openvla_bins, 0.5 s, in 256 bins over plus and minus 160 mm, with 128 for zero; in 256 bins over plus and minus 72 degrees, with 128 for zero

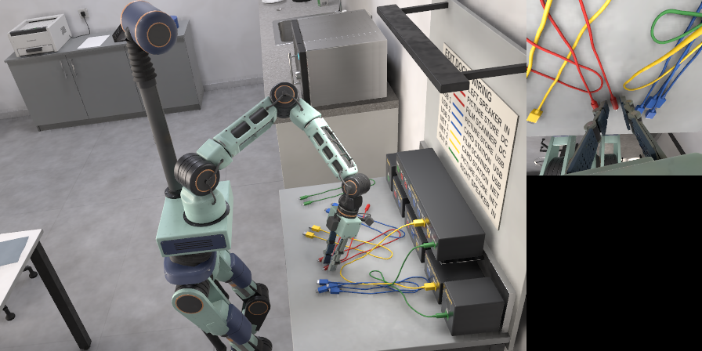R 217 277 1577, -22 88 42, 39 47 -79, 27. Base. Camera 1160, -13 -82 -55

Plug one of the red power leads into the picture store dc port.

128 131 130 128 128 128 31 128 128 128
